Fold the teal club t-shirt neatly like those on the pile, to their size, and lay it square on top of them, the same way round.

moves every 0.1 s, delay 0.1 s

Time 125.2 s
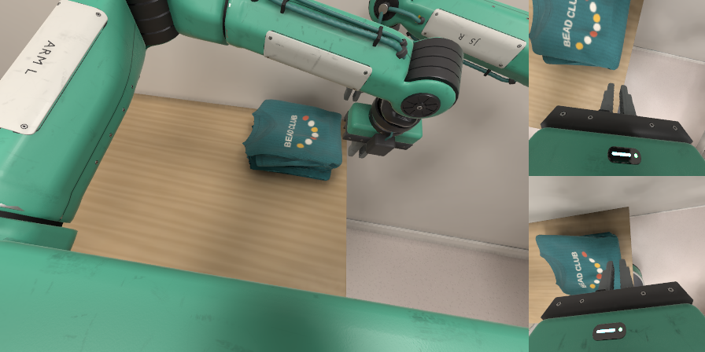C555 R555599381494599509599507486006e624550311 L549600336497596527599507485005e462529344

R474504515505500498500 L473506502499500499500
R472505515506501498500e476498515 L472506502499500499500
R471505516506501498500 L471507502499500499500
R470505517507500498500 L469508502499500499500
R470506517507500498500 L469508502499501499500
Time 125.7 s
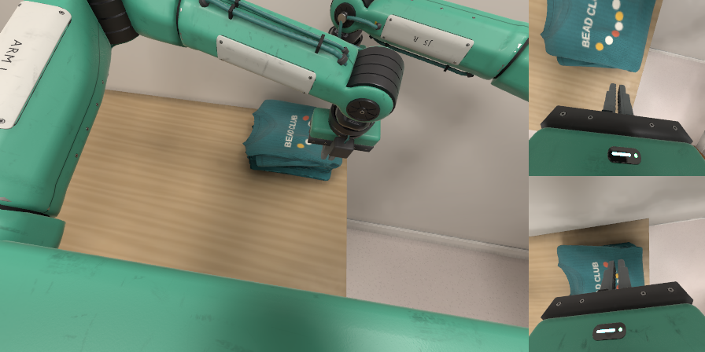C555 R541603391498598519599505485006e612549319 L534604338499597525599505485005e447531346

R470506517506501498500 L469508502498501499500
R471505516506501498500 L470507502498500499500
R471505516507500498500 L470507502499500499500e469503498
R473504516506500498500 L472507502499500499500
R474504515506501498500 L474507501
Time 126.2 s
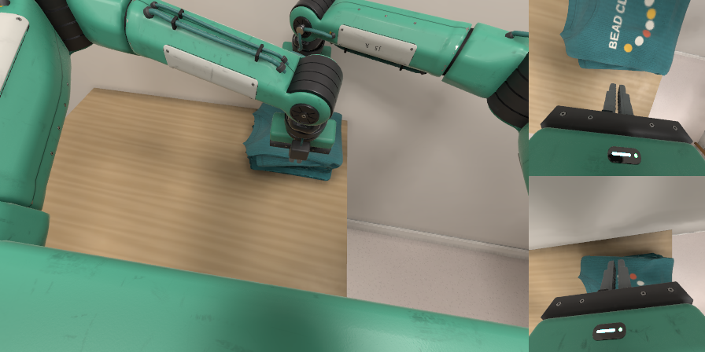C555 R525606400502596530599502485006e597550325 L518609339502597523599502484005e429533345

R476504514506501498500 L475507502499500499500
R477504512505500498500 L477506502
R480503511504500499500 L479505501
R483502509504500499500 L482504500499500500500
R486502507504500499500 L486503500
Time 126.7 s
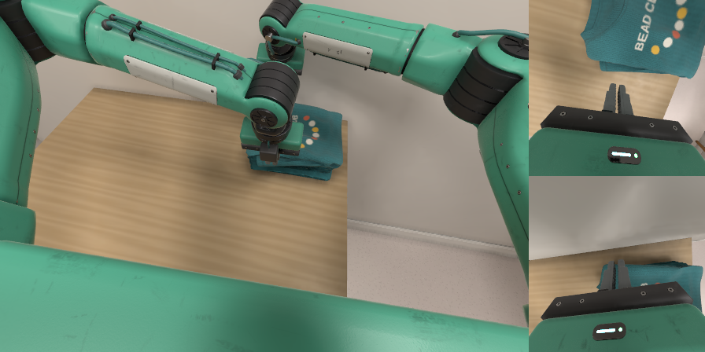C555 R514608407506593537599500484006e584551328 L506612340503598521599500484005e416537343

R488502506503501499500 L488503501
R492505504 L492506501500500500500
R497511502501500500500 L497512500e498505500
R500516500 L500517500
R502518500 L502518501
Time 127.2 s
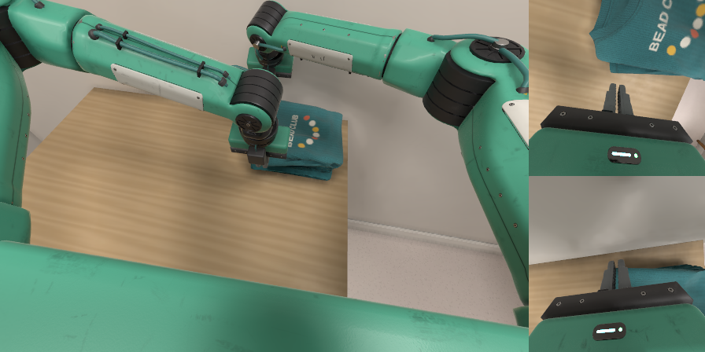C555 R510613409507591540599500484006e579554329 L503617341503598521599500484005e413539343

R501517500 L501518501
R501517499 L501517501
R501517499 L501517500
R501517499 L501518501
R500513499 L501514501
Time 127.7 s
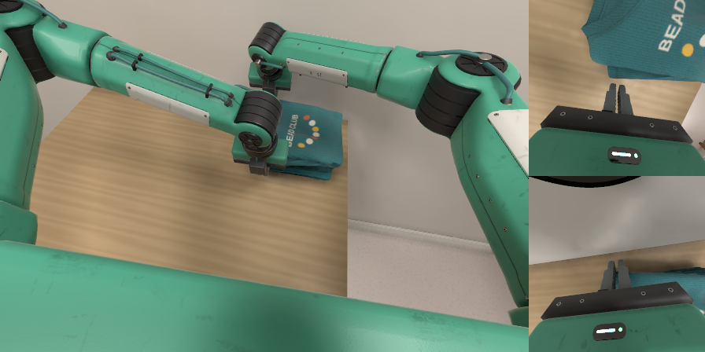C555 R510623410507591540599500484006e578559329 L503627342503598520599500484005e414545344

R500505499
hold
L500499498
hold
hold
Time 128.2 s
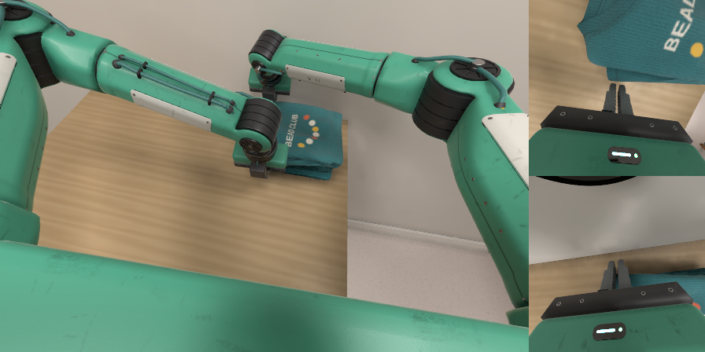C555 R510625410507591540599500484006e578560329 L503629342503598520599500484005e414547344

R501499499 L501499499
R503499499 L502499499
L503499499
hold
hold
hold
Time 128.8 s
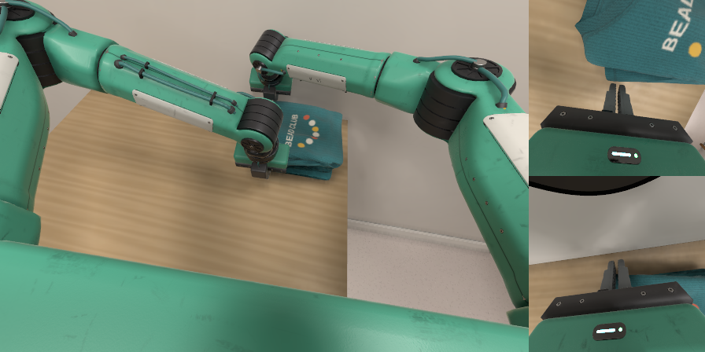C555 R511625410507591540599500484006e578560329 L503629342503598520599500484005e415547344

R500499497 L501499503
R500499495 L501498506
R501499495 L501498507
R501499495 L502498506
R500499495 L502498506e501497500
R500498494 L502498506
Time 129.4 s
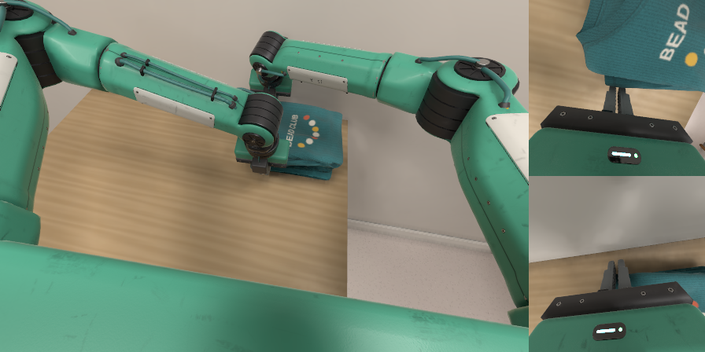C555 R511625408507591540599500484006e580560329 L504628345503598520599500484005e415546344

R500498494 L501496505
R500498494 L501495504
R499499494 L501495504
R499499494 L501495504
R500498494 L501496504
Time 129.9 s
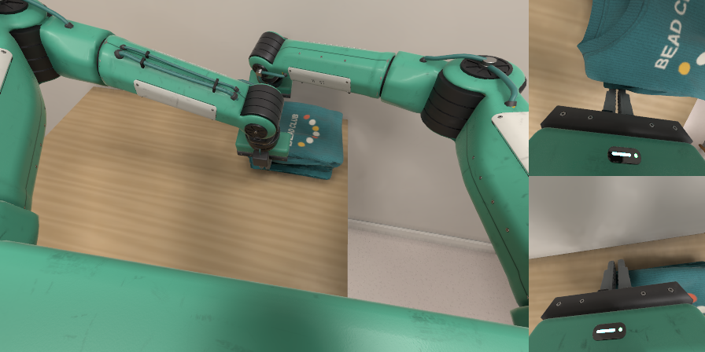C555 R510624406507591540599500484006e581559329 L504626348503598521599500484005e415544344

R500498493 L501496504
R500498493 L502496504
R499499493 L502497505
L501498504
hold
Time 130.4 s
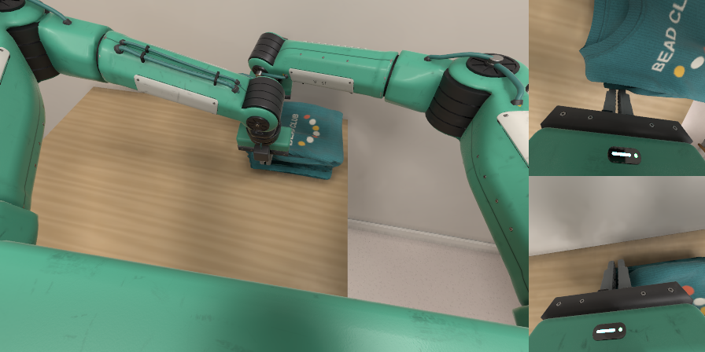C555 R510623403507591541599500483006e582558329 L505624351503598520599500484005e414544344

hold
R501501498
hold
R501501498500500500497
R501500498500500500507 L500499498500500500508
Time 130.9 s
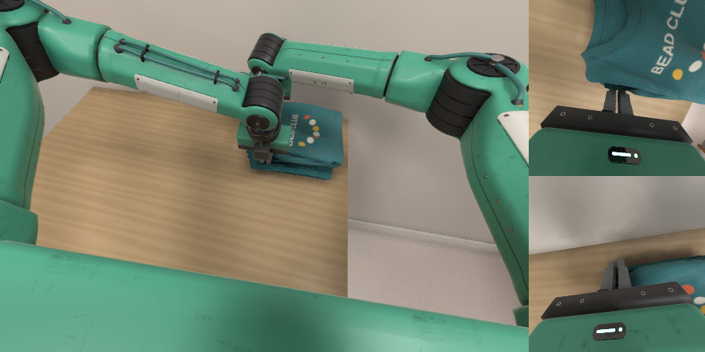C555 R510623403507591541599500484005e582558328 L505625351503598521599500484005e415544344

R501496499 L500498494
R501491501 L499498490
R501487502 L499498488
R501486501 L498496487
R502481500 L495490487
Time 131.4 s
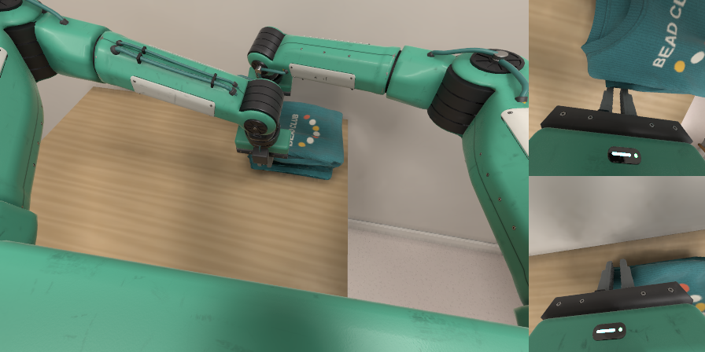C555 R510619404507591540599500484013e582556328 L504624346503598520599500484013e414543344

R502475500 L492484487
R502472499 L491481487
R503473498 L490482487
R508481494499500500500 L489486492
R514489489498500500500 L489490496e487492494
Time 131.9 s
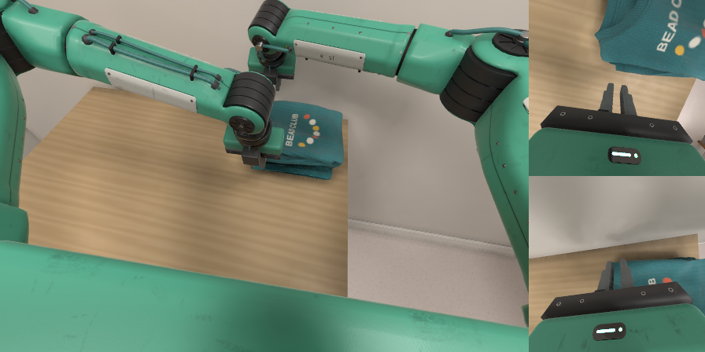C555 R512607403507591540599500484013e585549328 L499615341503598521599500484013e408539341

R520493483498500501500 L486491497
R525492478497500501500 L483489497
R530489474496500500500 L479487497
R532488471496500500500 L476485496
R535488468496500501500 L473484496499500500500
